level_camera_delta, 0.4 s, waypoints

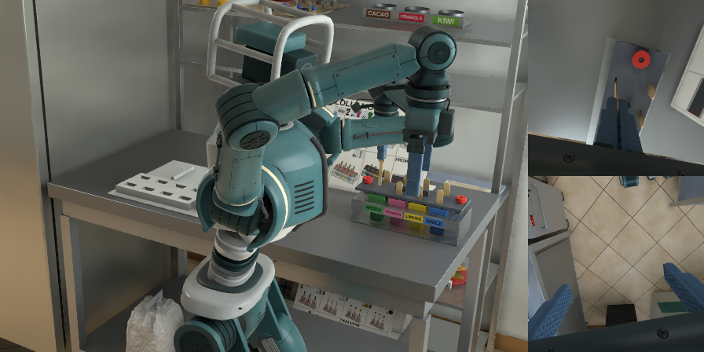R 260 438 1136, 0 100 0, 33 0 94, 110. L 351 717 2017, 0 100 0, 49 0 87, 1. Base. Camera 930, 1 36 93, 100 -2 0

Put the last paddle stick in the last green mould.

R500500500 L499517499500500500499
